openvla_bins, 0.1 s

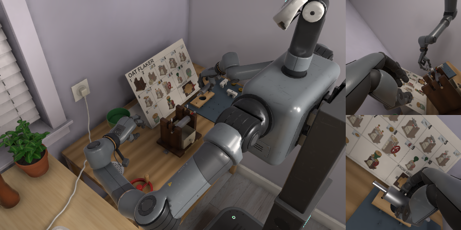R 168 -136 1524, 0 72 69, -77 -44 47, 23, tips 16 28 123, 25 67 124, 6 67 124, -14 43 56. L -130 58 1156, 33 13 94, -36 93 0, 20, tips 17 -28 123, 25 -65 125, 6 -65 124, -13 -40 66. Base. Camera 1090, 0 -72 -69

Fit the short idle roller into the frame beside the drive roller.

115 124 117 121 134 122 21 128 128 128 128 128 128 128 128 128 128 128 128 128 128 128 128 128 128 56 128 128 128 128 128 128 128 128 128 128 128 128 128 128 128
